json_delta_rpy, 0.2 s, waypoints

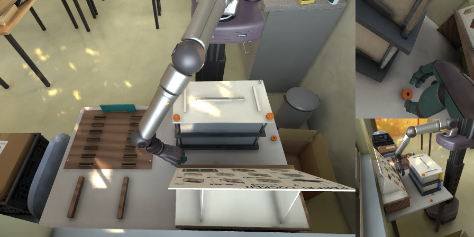R 500 -190 33, 0 0 -100, 9 100 0, 32, tips 15 23 124, 23 70 125, 6 71 125, -10 40 66, -22 39 60. Base. Camera 890 -114 917, -57 -7 -82, -3 100 -6

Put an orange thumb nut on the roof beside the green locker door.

{"arm": {"position": {"x": 0.8, "y": 1.7, "z": -12.7}, "rotation": {"roll": 0.0, "pitch": 0.0, "yaw": -0.1}, "thumb": {"thumb_x": 0.3, "thumb_y": -0.5, "thumb_z": 0.0}, "index": {"index_x": 0.0, "index_y": 0.8, "index_z": 0.5}, "middle": {"middle_x": 0.0, "middle_y": 0.5, "middle_z": 0.0}, "ring": {"ring_x": -0.1, "ring_y": 0.0, "ring_z": -0.1}, "little": {"little_x": 0.3, "little_y": 0.0, "little_z": 0.1}}, "base": {"forward": 0.0, "left": -0.1, "turn_left": 0.0}}
